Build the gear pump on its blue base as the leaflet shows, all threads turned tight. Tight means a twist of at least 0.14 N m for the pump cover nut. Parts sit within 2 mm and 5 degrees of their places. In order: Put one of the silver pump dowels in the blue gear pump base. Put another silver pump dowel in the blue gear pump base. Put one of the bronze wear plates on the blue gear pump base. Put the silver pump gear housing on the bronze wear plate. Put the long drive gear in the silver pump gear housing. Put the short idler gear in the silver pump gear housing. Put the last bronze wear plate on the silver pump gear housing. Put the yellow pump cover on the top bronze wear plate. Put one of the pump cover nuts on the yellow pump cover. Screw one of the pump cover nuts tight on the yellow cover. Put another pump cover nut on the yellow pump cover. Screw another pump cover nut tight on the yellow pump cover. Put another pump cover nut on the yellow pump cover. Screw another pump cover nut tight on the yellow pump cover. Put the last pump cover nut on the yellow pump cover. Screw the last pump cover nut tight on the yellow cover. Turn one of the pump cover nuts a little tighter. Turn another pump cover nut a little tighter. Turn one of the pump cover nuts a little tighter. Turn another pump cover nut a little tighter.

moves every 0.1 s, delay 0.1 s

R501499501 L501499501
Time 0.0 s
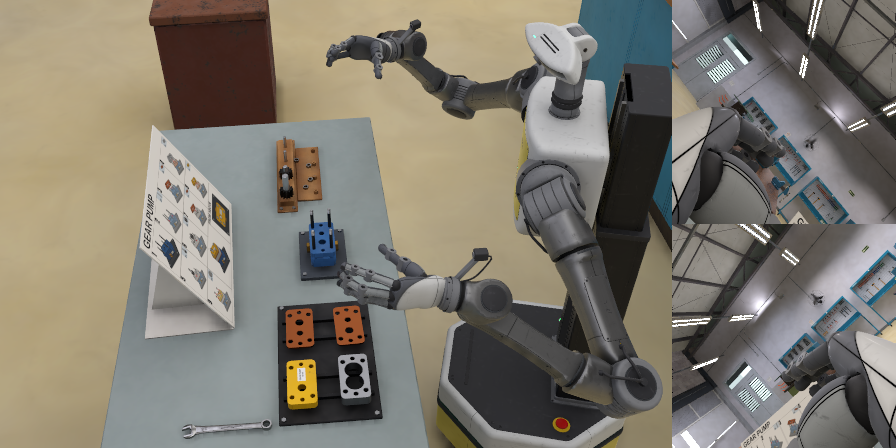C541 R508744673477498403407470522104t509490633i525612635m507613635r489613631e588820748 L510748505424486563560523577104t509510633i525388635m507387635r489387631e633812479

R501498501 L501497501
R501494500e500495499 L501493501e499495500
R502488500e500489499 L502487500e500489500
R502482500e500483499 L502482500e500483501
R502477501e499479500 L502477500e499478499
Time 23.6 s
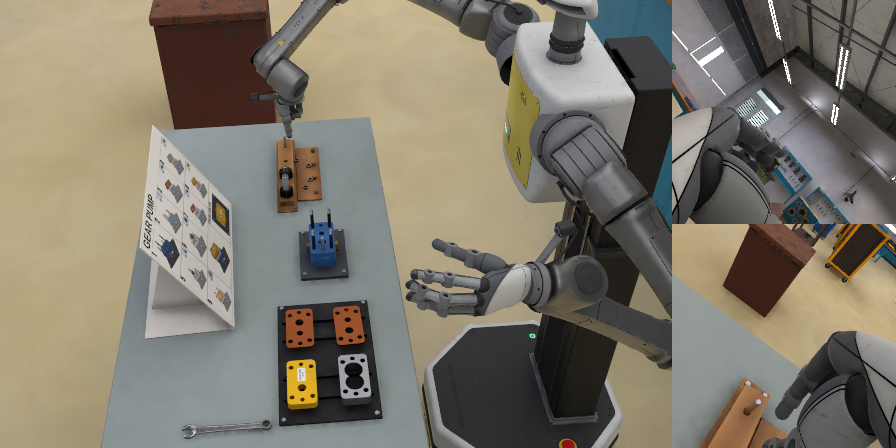C541 R462795684500600498494502600010t515532635i517569636m507547580r489544571e518695703 L531699453409486540536523590104t509510633i525388635m507387635r489387631e657763462

R496515520
R499514506
R500508500
hold
hold
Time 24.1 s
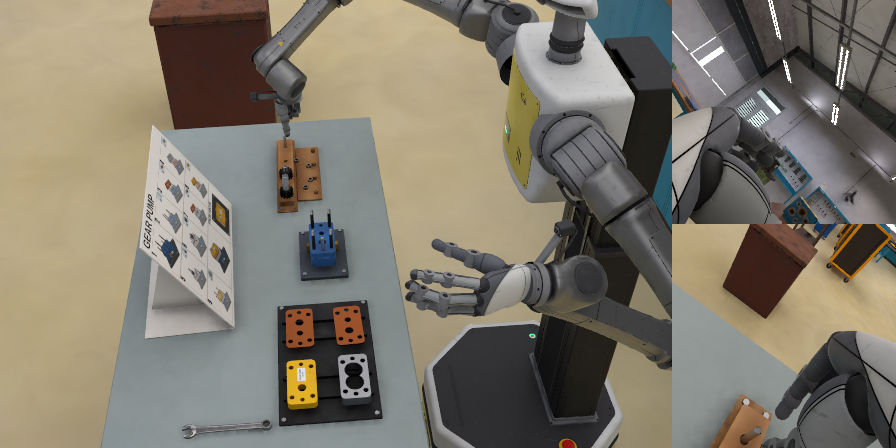C541 R460800689500600498493502600010t515532635i517569636m507547580r489544571e518698705 L531699453409486540536523590104t509510633i525388635m507387635r489387631e657763462

hold
R501499501
R500500501
R498506501
R495512501
R496514502
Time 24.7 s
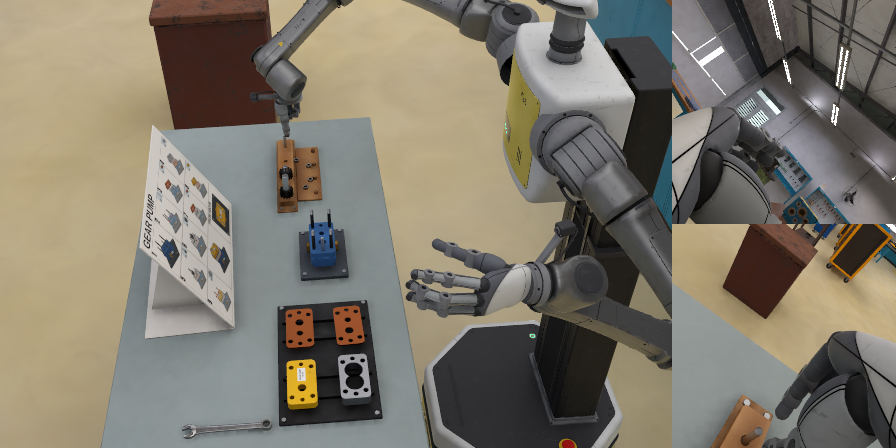C541 R460802689500600498494502600010t515532635i517569636m507547580r489544571e517700704 L531699453409486540536523590104t509510633i525388635m507387635r489387631e657763462

R498513501
R500512501
R501510501
R501506501
hold
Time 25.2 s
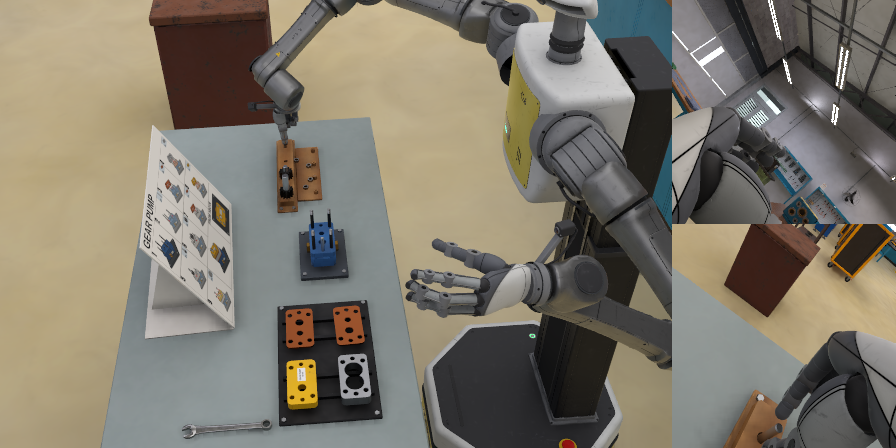C541 R459808689500600498494502600010t515532635i517569636m507547580r489544571e516704702 L531699453409486540536523590104t509510633i525388635m507387635r489387631e657763462

hold
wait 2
Rt501503500i500497500
Rt501507500i500494500
Ri500494500
Rt501506500i501493500
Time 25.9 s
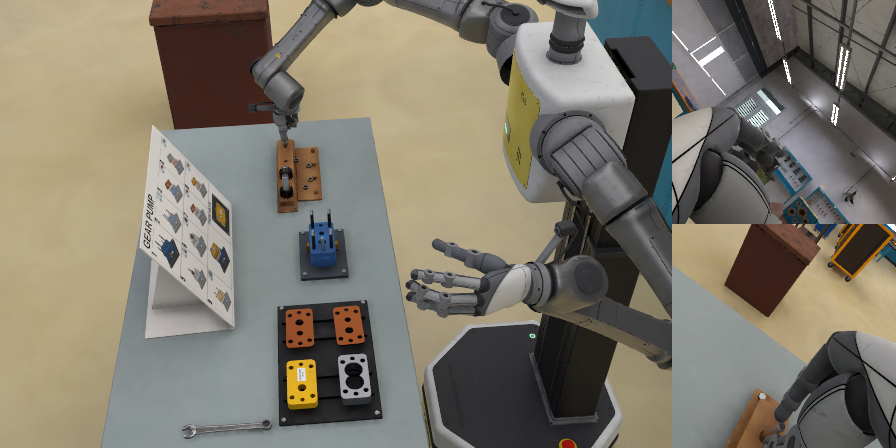C541 R458808689500600498494502600002t516538635i517564636m507547580r489544571e516704702 L531699453409486540536523590104t509510633i525388635m507387635r489387631e657763462

Rt501505500i501494500
Rt501505500i501493500
Rt500504498i500495498m500500499
Rt501508497i501492497m500500497r500500497
Rt501509497m500500496
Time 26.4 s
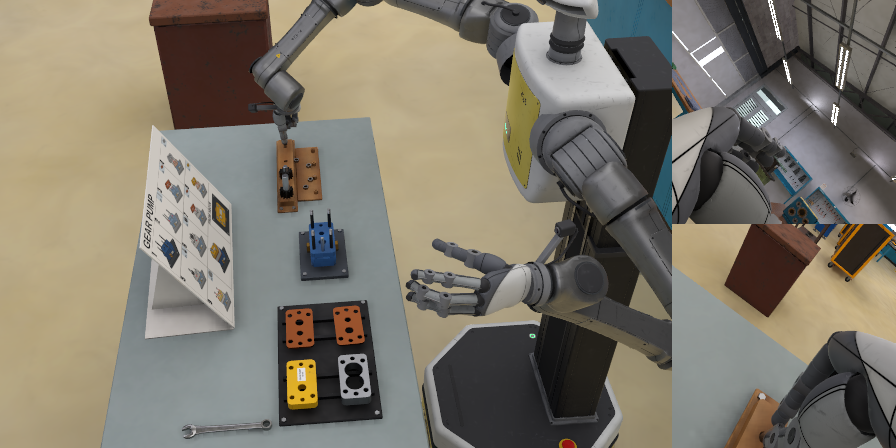C541 R458808689500600498494502600000t517540635i517560636m507547579r489544570e516704702 L531699453409486540536523590104t509510633i525388635m507387635r489387631e657764462

Rt501510497i501491497r500500497
Rt501510497m500500497r500500497
R501497500t501509497m500500497r500500497
R501494500
R501490501t501509497m500500497r500501497
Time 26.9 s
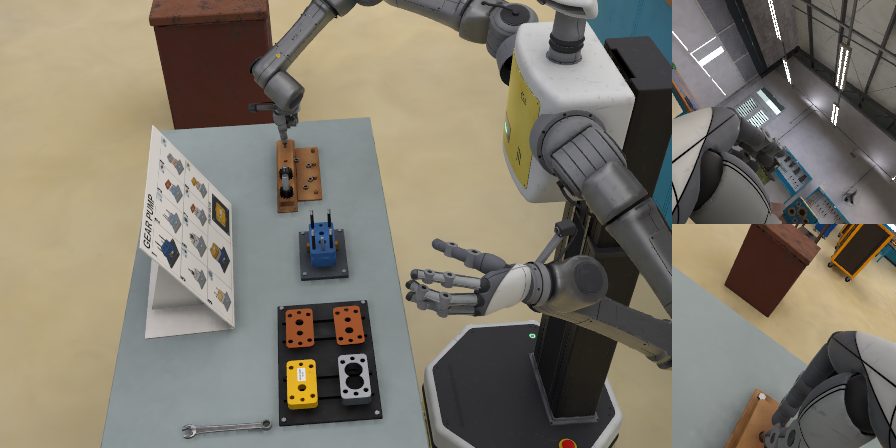C541 R458807689500600498493502600000t517540634i517560636m507547574r489544565e516703703 L531699453409486540536523590104t509510633i525388635m507387635r489387631e657763462

R501487501
R501485501t501509498m500500497r500501498
R501485500
R501490500t501509498m500501498r500501499
hold
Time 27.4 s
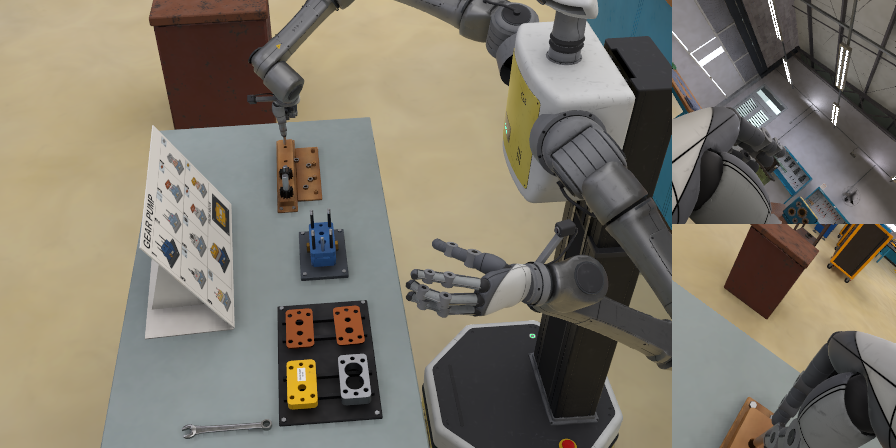C541 R458801689500600498493502600000t517540635i517560636m507548570r489545562e518700704 L531699453409486540536523590104t509510633i525388635m507387635r489387631e657764462

hold
R501489501
R502477499
R506470487
R512473473e498481489
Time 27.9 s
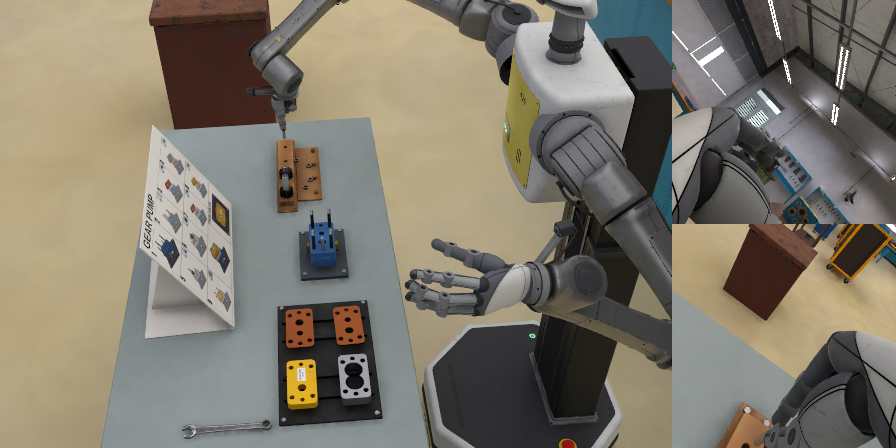C541 R459794687500600498494502600000t517541635i517560636m507548570r489546562e519695705 L531699454409486540536523590104t509510633i525388635m507387635r489387631e657764462

R515482459501500500500e492487481
R518492451e487495475
R519498447e485500472
R519498448e485500469
R520498448
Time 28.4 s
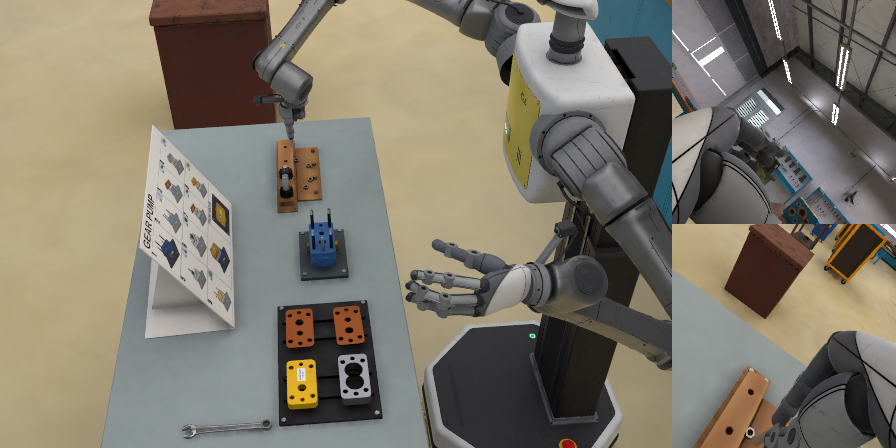C541 R467789660499600499494501600000t517541635i517560636m507548570r489546562e513691693 L531699453409486540536523590104t509510633i525388635m507387635r489387631e657764462

R521498448
R520498448
R519498448501500500500
R520498448
R520498449
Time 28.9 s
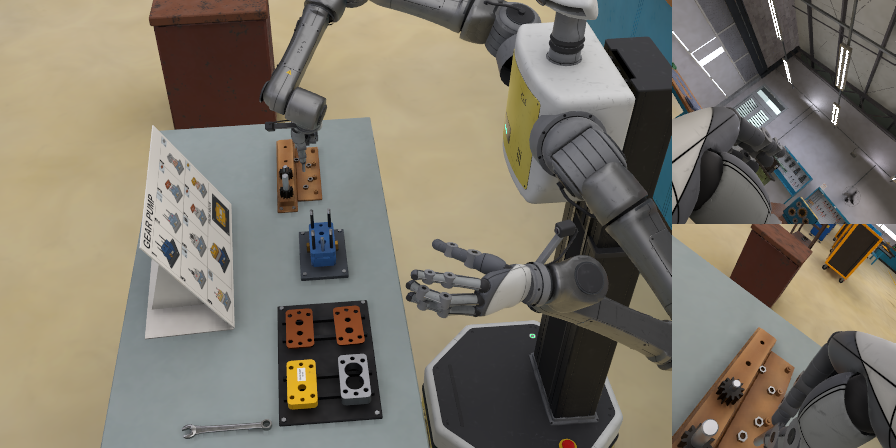C541 R476788632499600500494500600000t517541635i517560636m507548570r489546562e506693674 L531699453409486540536523590104t509510633i525388635m507387635r489387631e657764462

R520498449
R519498450
R518498449e496504455
R516499451
R511501455500500500500
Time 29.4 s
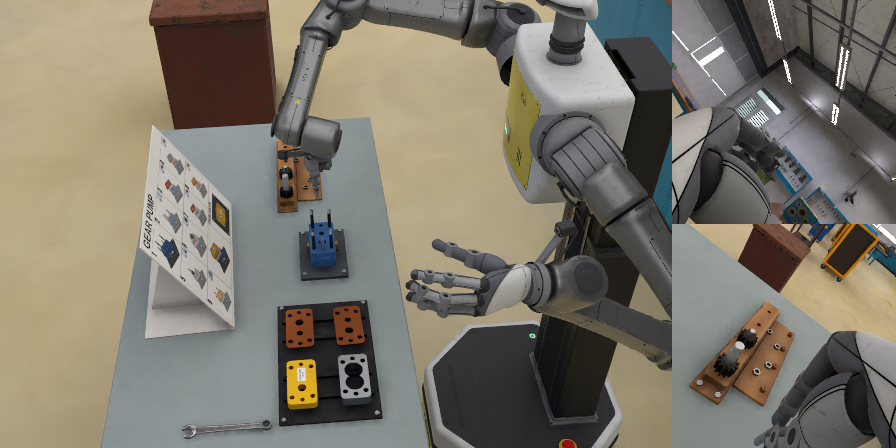C541 R483787608499600501494499600000t517541635i517560636m507548570r489546562e502695652 L531699453409486540536523590104t509510633i525388635m507387635r489387631e657763462

R507506462
R504512477
R502517492
R501512501
hold
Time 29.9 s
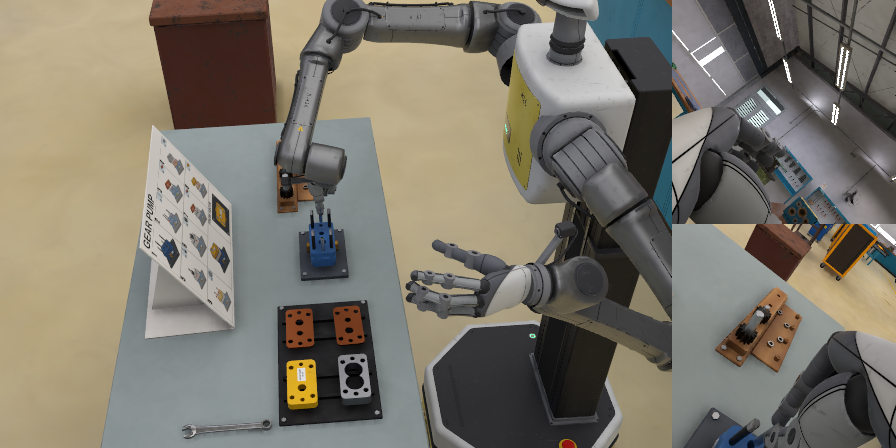C541 R485793597500600501494499600000t517541635i517560636m507548570r489546562e502701641 L531699453409486540536523590104t509510633i525388635m507387635r489387631e657763462

hold
R501499501
hold
R500502501
R500504500499500500500
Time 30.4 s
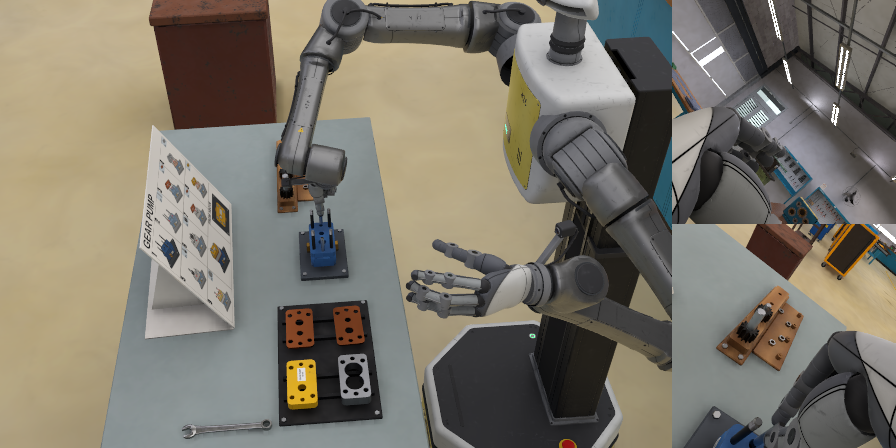C541 R484794596499600501494499600000t517541635i517560636m507548570r489546562e501702641 L531699453409486540536523590104t509510633i525388635m507387635r489387631e657764462

R501504500
R501504501t501509497
R501505501
R501506501
R501505501
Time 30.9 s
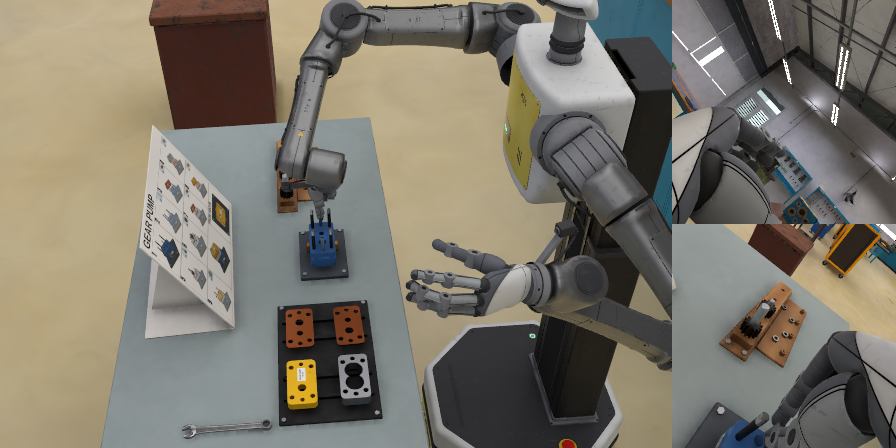C541 R484797596500600500494500600000t517541635i517560636m507548570r489546562e501704641 L531699453409486540536523590104t509510633i525388635m507387635r489387631e657763462

R501504501
R501502501
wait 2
Rt500509497
Rt500509497 Lr500509501
Rt500509497 Lr499540495
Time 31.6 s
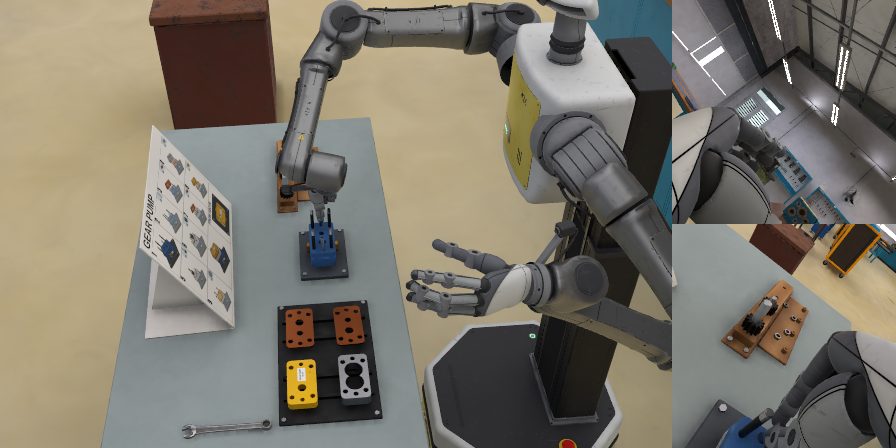C541 R484798596499600500494500600000t517541635i517560636m507548570r489546562e501704641 L531699453409486540536523590104t509510633i525388635m507387635r489389632e657764462

Rt500509497 Li501500500r500566467
Rt500509497 Lr500555446
Rt500509497 Lr502526452
Rt500509497 Lr501503474
Rt500509497 Lr501500491
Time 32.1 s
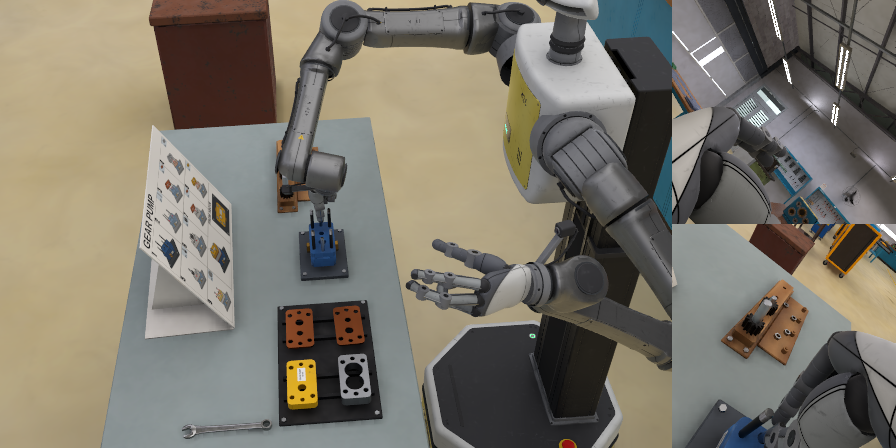C541 R484798596499600500494500600000t517541634i517560636m507548570r489546562e501705641 L531699453409486540536523590104t509510633i526388635m507387635r489457578e657764462

Rt500509497 Lr500500495
Rt500504499i501495499
Rt500500501i500499500 Lr500500499
Rt500499500i500501500
hold
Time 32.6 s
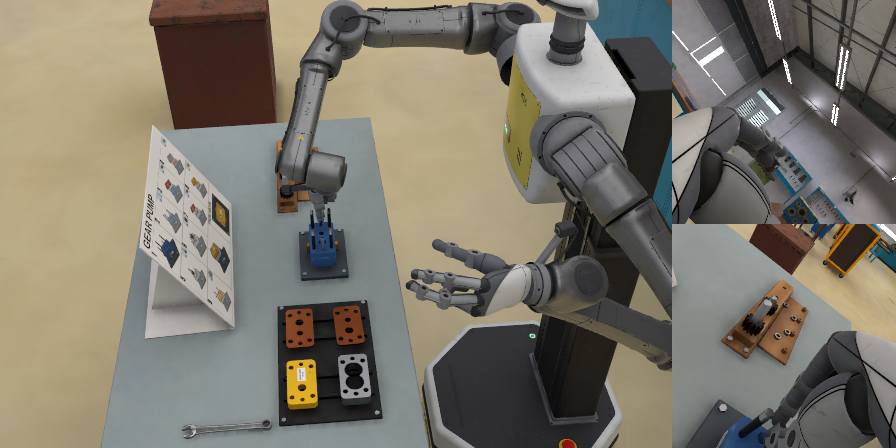C541 R485798596499600500494500600000t517539635i517561636m507548570r489546562e501705641 L531699453409486540536523590104t509510633i526388635m507387635r489457571e657764462

Rt500500499i500501499
Rt500499500i500501500
Rt499495500i499506500m500500501
Rt499493500i499508500m500501503r500499504
Rt499496499i499505499m500501504r500499506
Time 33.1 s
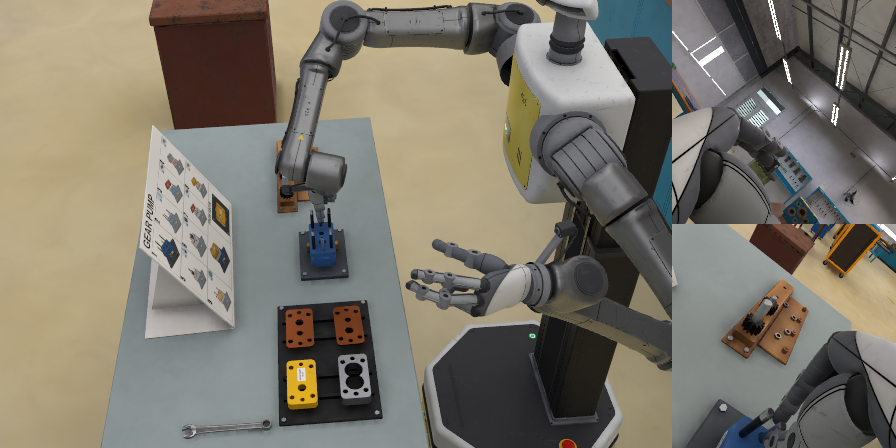C541 R485798596500600500494500600007t516535635i517566636m507548571r489545563e501705641 L531699453409486540536523590104t509510633i526388635m507387635r489457571e657763462

Rt500499500m500499507r500499506
Rr500499505
Rm500499504
R501497501m499500502
R501493501m499500502r500500501
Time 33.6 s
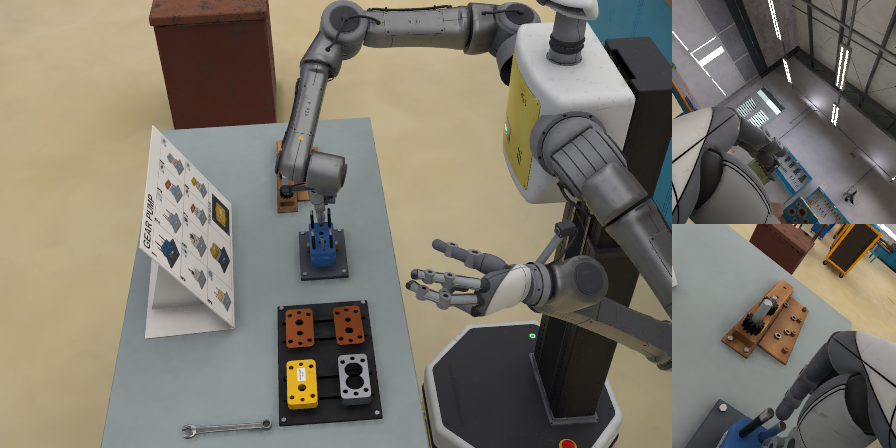C541 R485798596500600500494500600008t516534635i516568635m507547579r489544571e501704641 L531699453409486540536523590104t509510633i526388635m507387635r489457571e657764462

R501489501
R501489501m500500501
R500486503
R500480506499500501500
R498480519497499505500
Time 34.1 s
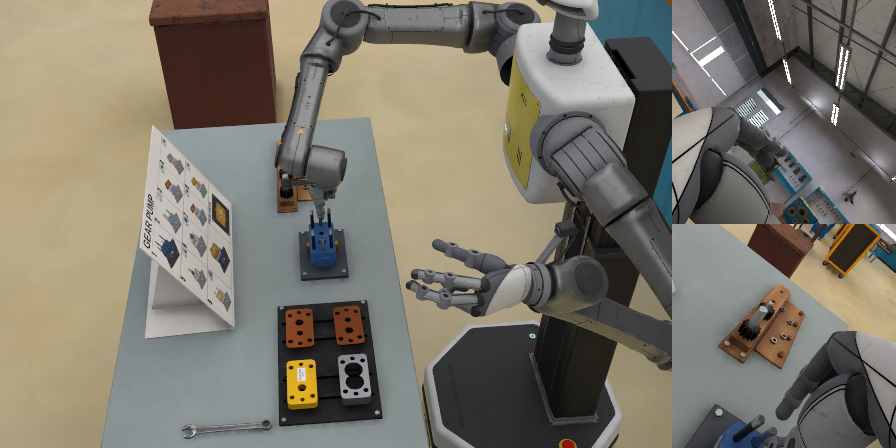C541 R484791597499600499494501600008t516534635i516568635m507547580r489544571e502700643 L531699453409486540536523590104t509510633i526388635m507387635r489457571e657764462

R494489539495499511500
R490495556493499516500
R488496565492498518500
R487494568491498519500
R488494568491498519500e518483564
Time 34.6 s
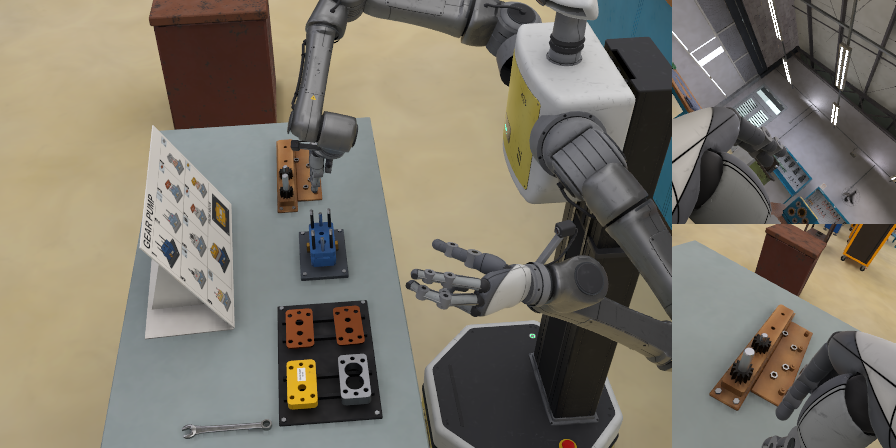C541 R479787624472595487489510599008t516534635i516568635m507547580r489544571e506689672 L531699454409486540536524590104t509510633i526388635m507387635r489457571e657764462

R488494568492499519500
R488494567492499520500
R487495568492499520500
R487496568492499520500
R488496566493499519500e539504557
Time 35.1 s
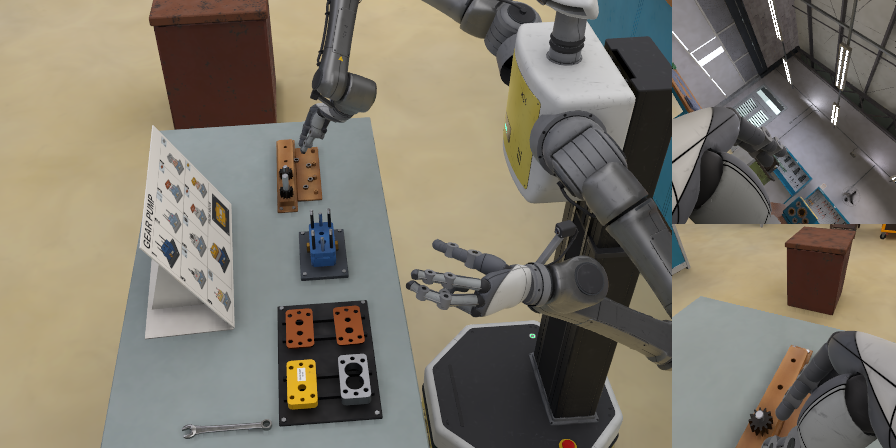C541 R473784654444579475482518597008t516534635i516568635m507547580r489544571e523686706 L531699453409486540536523590104t509510633i526388635m507387635r489457571e657763462

R489496560493499518500e539505549
R491497549495500515500
R493498535497500511500
R495499521498500507500
hold
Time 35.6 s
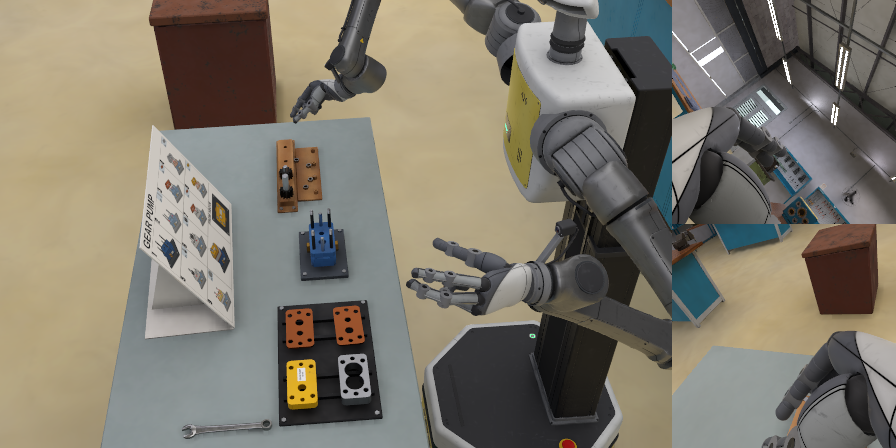C541 R468782679427559467474521594008t516534635i516568635m507547580r489544571e539689723 L531699454409486540536523590104t509510633i526388635m507387635r489457571e657764462

R500499503500501501500
hold
hold
L501499501
L499499503497501500500
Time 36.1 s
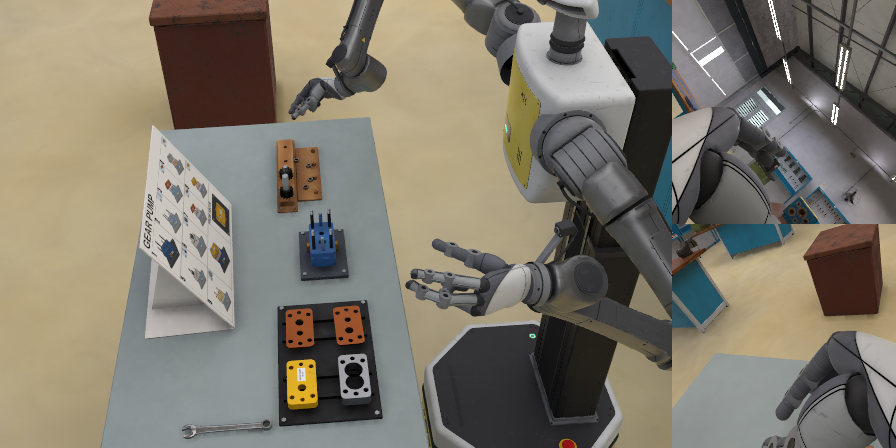C541 R468782680426559467475521595008t516534635i516568635m507547580r489544571e539689724 L531699453409486540536523590104t509510633i526388635m507387635r489457571e657764462

L494500506493501500500
R501500500 L488501509488502500500
L482502514483503501500
L477503519477504501500
L473505524471504502500e470508489
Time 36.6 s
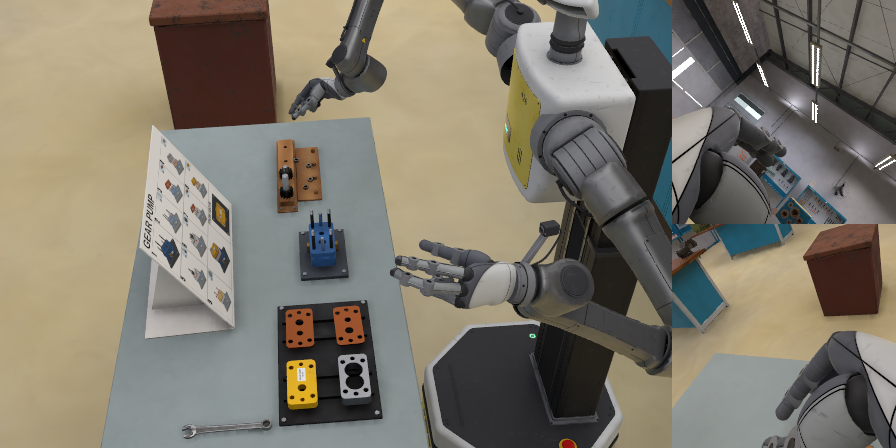C541 R468783680426559468475521595008t516534635i516568635m507547580r489544571e539689723 L524700460411495546539545580104t509510633i526388635m507387635r489457571e650765458

L469506529466504503500
L466507536461504505500
L464508544456505508500
L464510552451507512500
L465511559447508516500
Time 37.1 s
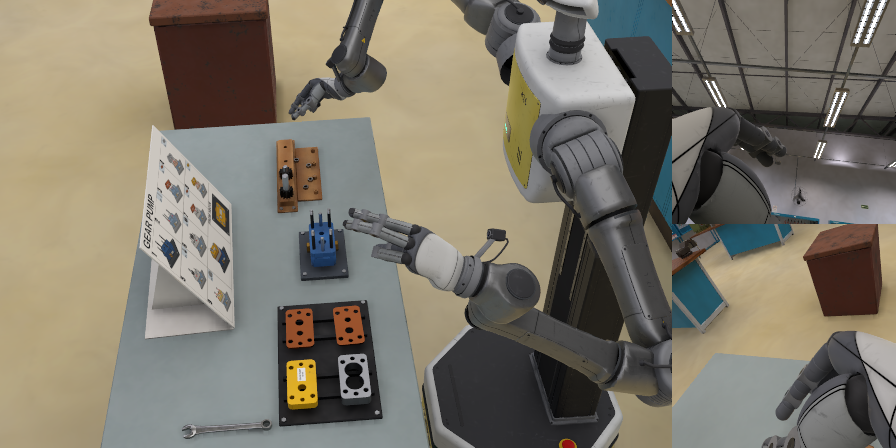C541 R468783680426559468475521595008t516534635i516568635m507547580r489544571e539689723 L506706480414517548533591526104t509510633i526388635m506387635r489457572e629768453

L470510568444509522500e445497487
L479507575443512528500
L487506579443515533500
L492509578444517537500
L496515574445519541500e438482496
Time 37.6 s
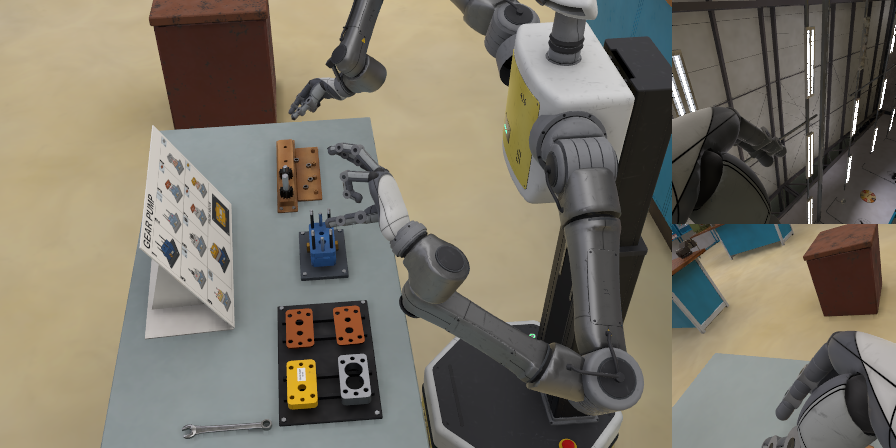C541 R468783680426559468475521595008t516534635i516568635m507547580r489544571e539689724 L496710518413514547477572435104t509510633i526388635m506387635r489457572e599766449

L499522567447521542500e440476497
L502527559448524543500e443471498
L504531549450527543500e444467500
L504533538453529541500e449464501
L503534526455530537500e452461503
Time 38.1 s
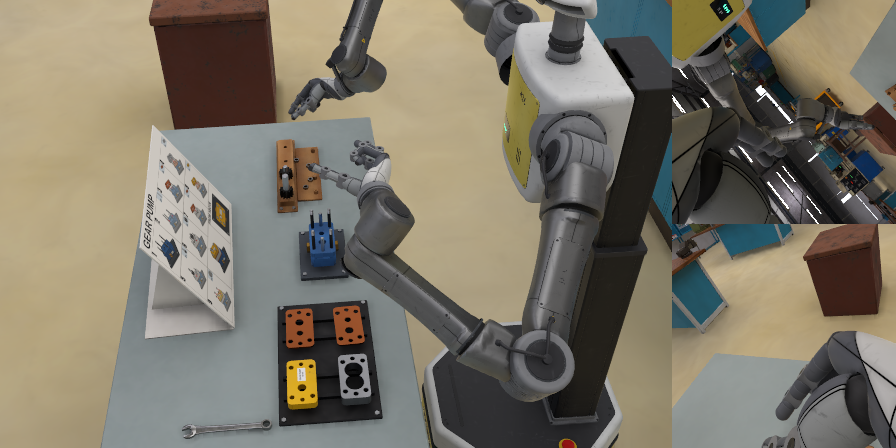C541 R468783680426559468475521595008t516534635i516568635m507547580r489544571e539689723 L499727549438502579429455445104t509510633i526388635m506387635r489457572e572753450

L502533514458531533500e457460504
L501531503461532528500e462460505
L500527495463531524500e467462506
L499521488466529519500e471463507
L498516483470526515500e475466508
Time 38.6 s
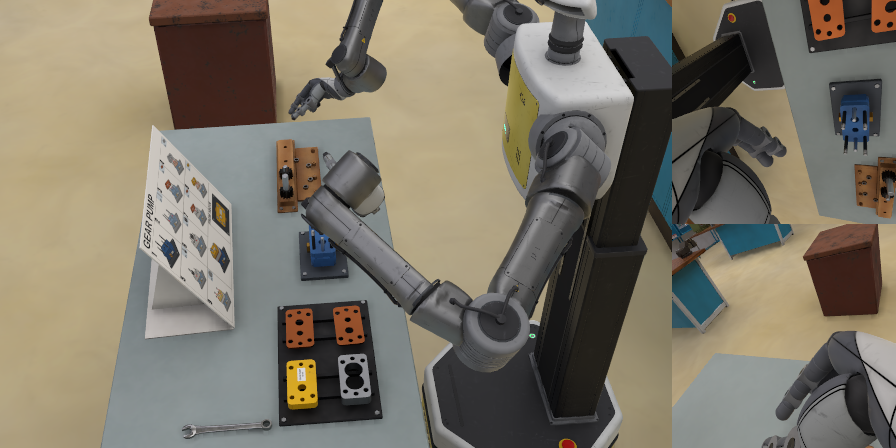C541 R468783680426559468475521595008t516534635i516568635m507547580r489544571e539689724 L500741549475532591451414517104t509510633i526388635m506387635r489457572e555734453

L498512480473523511500e480471507
L499508480477519507500e485474506
L499504482481516505500
L499501485485512503500
L500501489489508502500
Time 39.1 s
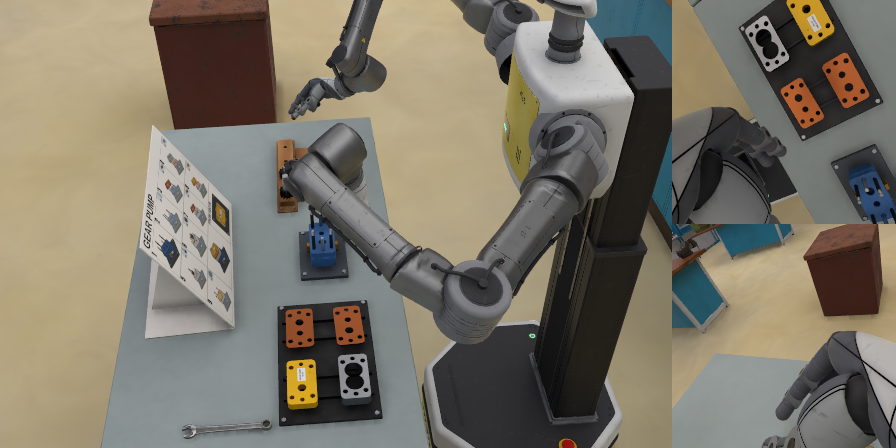C541 R468783680426559467475521595008t516534635i516568635m507547580r489544571e539689723 L499747539497562578477424560104t509510633i526388635m506387635r489457572e548722455

L501500493493505501500
hold
hold
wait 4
L502498500
hold
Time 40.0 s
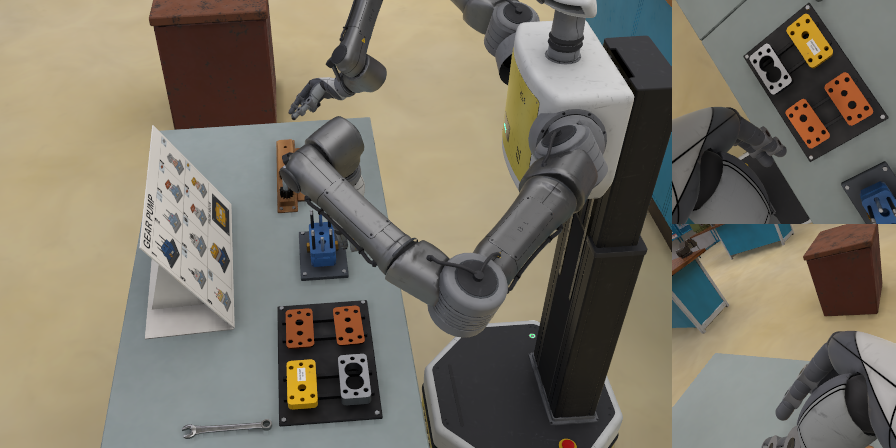C541 R468783680426559467475521595008t516534635i516568635m507547580r489544571e539689724 L499747537500567574481427566104t509510633i526388635m506387635r489457572e547720456

hold
hold
L502503501494501502500t501495501i500503501m500503500e496488502
L503508502487503503500t501492501i500507501m500506500e491478506
L505513503479506504500t502490500i500510500m500509500e484468512
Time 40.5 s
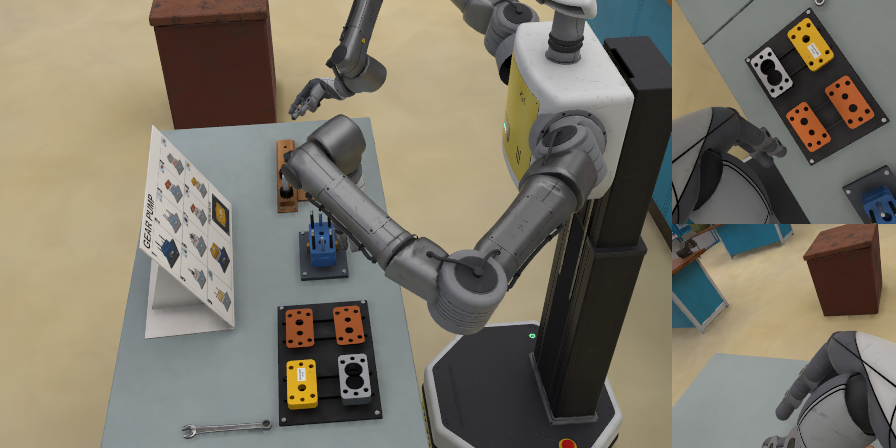C541 R468782680426559468475521595008t516534635i516568635m507547580r489544571e539689724 L499750537500575566485435574095t510504634i526394636m506392635r489457572e546716457

L506518504474508504500t502490500i500510500m500510500e477462520
L507521505469510505500t501491500i500509499m500511500e471460527
L507522505467511504500t501496500i500504500m500505500e465461536
L507522505469511503500t500497500i500504500m500505500e463466544
L506520504472509501500t500494500r500500499e465472546
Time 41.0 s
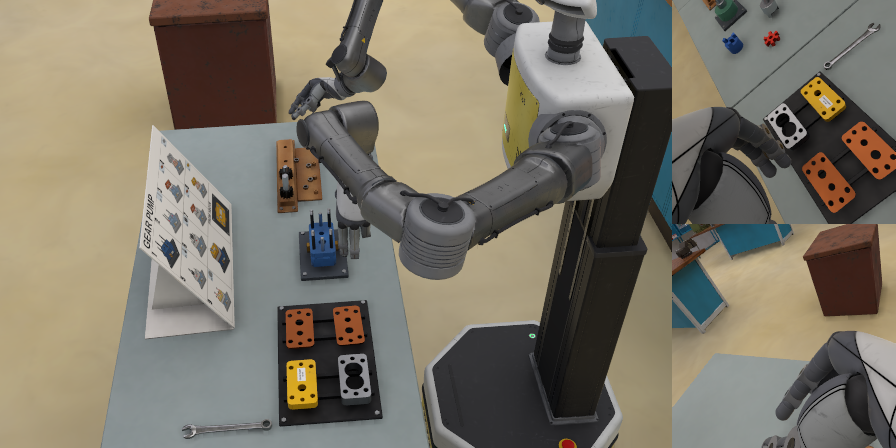C541 R468783680426559468475521595008t516534635i516568635m507547580r489544571e539689724 L502761537500597524503476597075t511494634i526403636m506403635r489457572e532696472

L505515502478507501500t500499500i500501500m500501500r500499500e473479539
L504510501485505500500m501500500r500499500e481484531
L503505500492503500500r500500501e490491517
Lr500501500
hold
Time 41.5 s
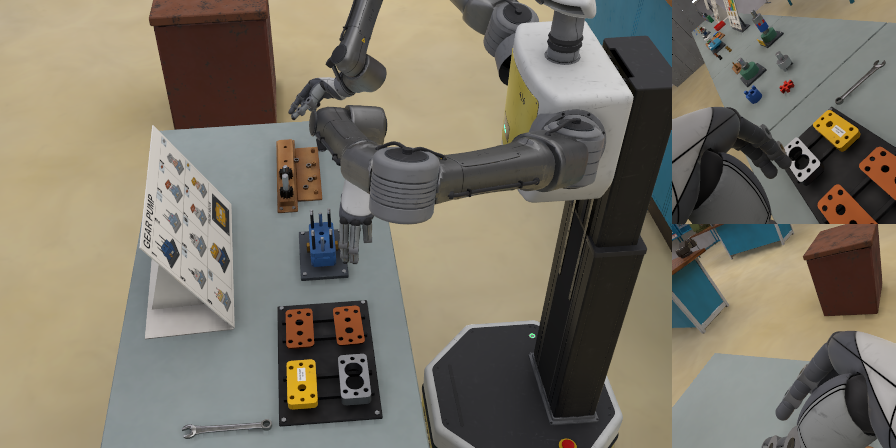C541 R468783680426559467475521595008t516534635i516568635m507547580r489544571e539689724 L503766537500600500511500599072t511493634i526405636m507404635r489457572e525689485

hold
hold
hold
L501500499
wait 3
L501505498500507500500e501495500
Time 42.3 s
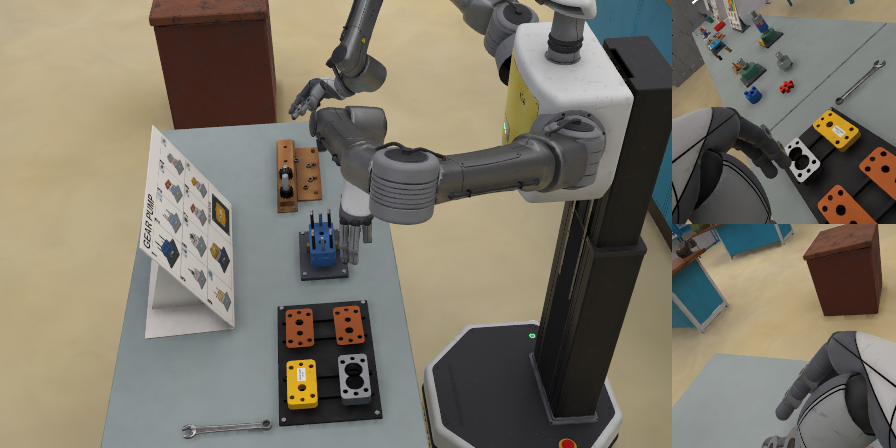C541 R468783680426559467475521595008t516534635i516568635m507547580r489544571e539689724 L503766537500600500511500599072t511493634i526405636m507404635r489457571e525689485

L500512496500515500500e503491500
L500520493500525500500e506496494
L499526491500533500500e510502484
L499534488501542500500
L498538486501549500500e524517464
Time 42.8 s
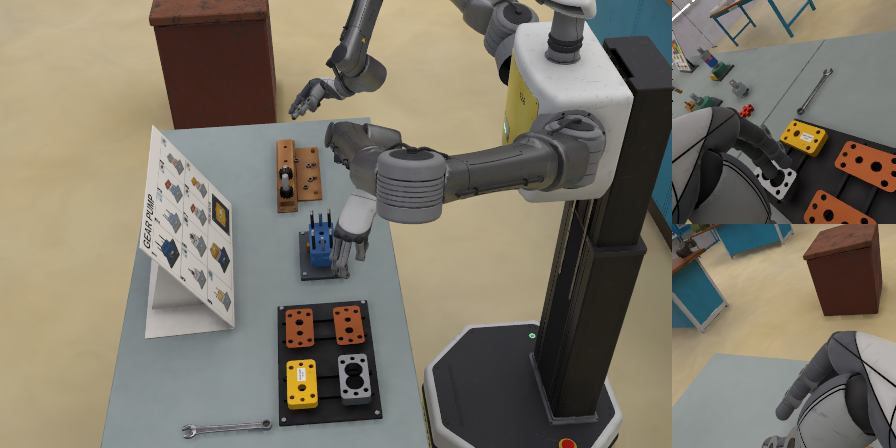C541 R468783680426559467475521595008t516534635i516568635m507547580r489544571e539689724 L502780533501600500563499577072t511493634i526405636m507404635r489457571e529689480

L498540486501551500500
L498539487501550500500
L499536489501543501500
L499531491501533501500
L500526495501520501500
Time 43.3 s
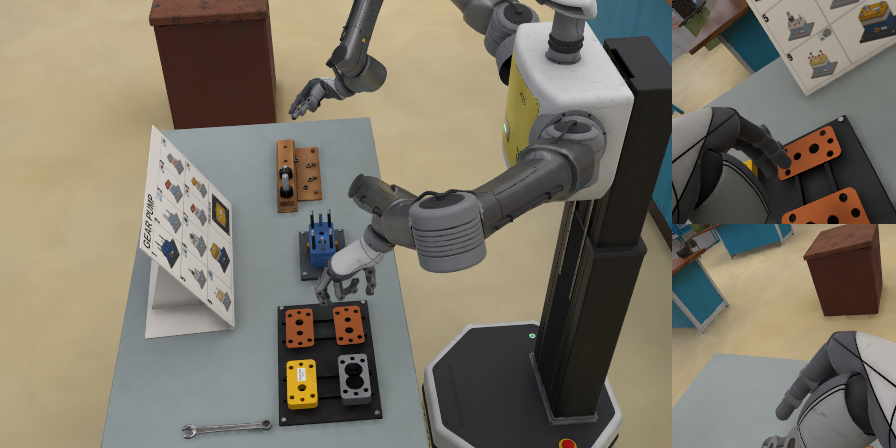C541 R468782680426559467475521595008t516534635i516568635m507547580r489544571e539689724 L500799527502600499599498514072t511493634i526405636m507404635r489457571e541696463

L500522497501509501500
L501514499
L501505500
hold
hold
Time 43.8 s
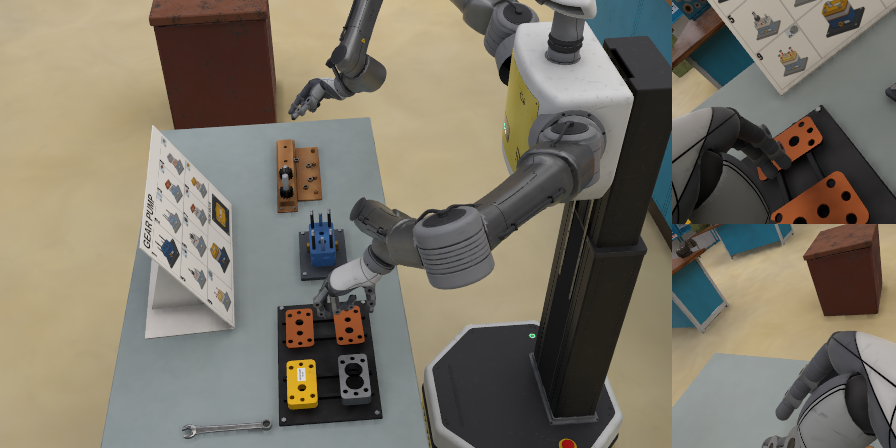C541 R468783680426559467475521595008t516534635i516568635m507547580r489544571e539689724 L500804527501600500599499510072t511493634i526405636m507404635r489457571e542700462

hold
L501509500e494505504
L501519500
L501522501500501500500
L501519500
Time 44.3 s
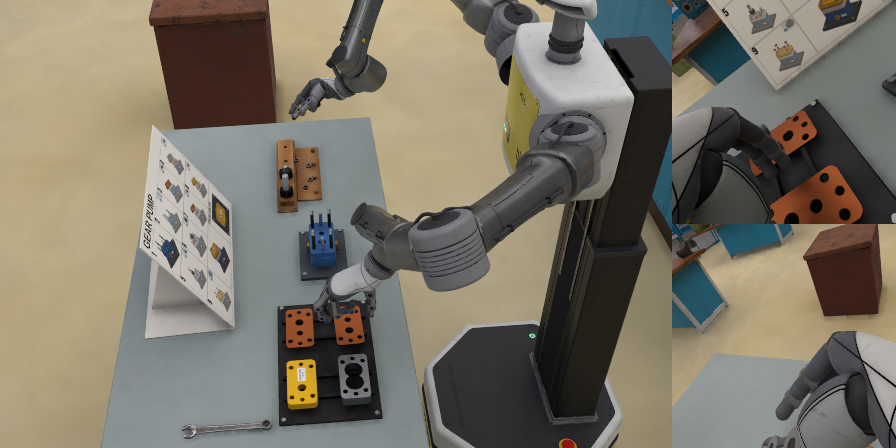C541 R468783680426559467475521595008t516534635i516568635m507547580r489544571e539689724 L500811527502600500600498509072t511493634i526405636m507404635r489457571e540704463

L501516500
L501514500
L501508500
hold
hold
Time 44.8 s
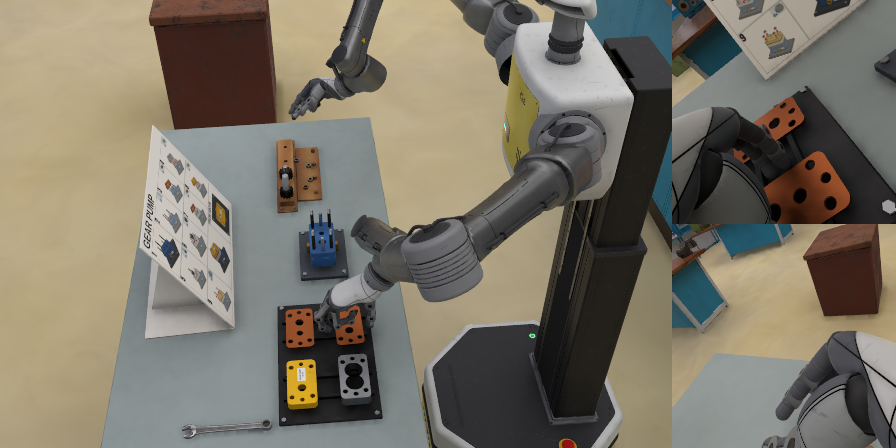C541 R468783680426559467475521595008t516534635i516568635m507547580r489544571e539689724 L500816527501600500600499509072t511493634i526405636m507404635r489457571e538709464

R501499500
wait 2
Lt501497500i500503500m499504500
Lt501495500i500505500m499505500
Lm500505500
Lt501496500i500505500m500505500
Lt501496500i500505500m500505500
